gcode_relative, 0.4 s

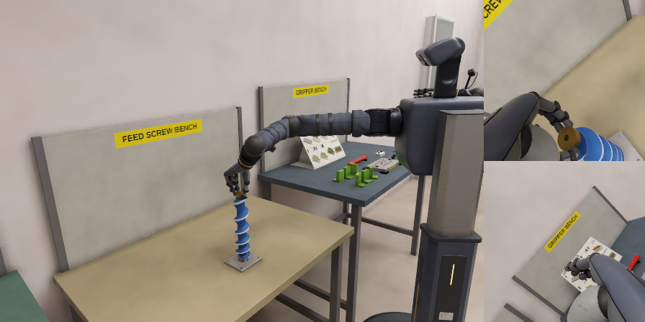R 438 -67 594, -1 100 -5, 100 1 5, 96, tips 15 -12 123, 21 106 124, 4 106 125, -13 107 122, -28 104 102. L -114 741 295, -1 0 -100, -64 -77 1, 27, tips 16 -25 124, 24 -66 125, 6 -67 125, -10 -43 55, -22 -42 51. Camera -1236 564 731, 95 14 -27, 13 -99 -4

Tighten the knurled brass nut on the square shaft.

T2 G91 G1 X0.4 Y-0.2 Z-0.1 A0.3 B0.1 C-45.6 S11.6
